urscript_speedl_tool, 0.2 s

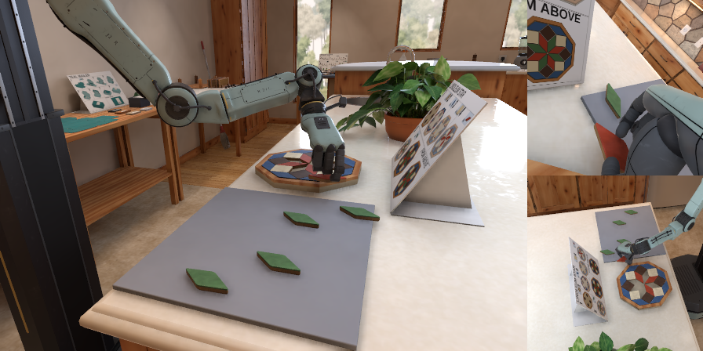R 156 329 826, 0 100 -1, 19 -1 -98, 19, tips 23 30 129, 23 81 131, 8 55 76, -13 51 67. Base. Camera 1297, -1 36 93, 100 3 0

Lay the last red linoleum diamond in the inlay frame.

speedl(in_tool([0.076, -0.215, 0.002, -0.01, 0.00, -0.24]), a=5)
rq_move(246)
set_thumb([0.000, 0.000, 0.000])
set_index([0.000, 0.000, 0.000])
set_middle([0.000, 0.000, 0.000])
set_ring([0.000, 0.000, 0.000])
set_base([0.000, 0.000, 0.00])
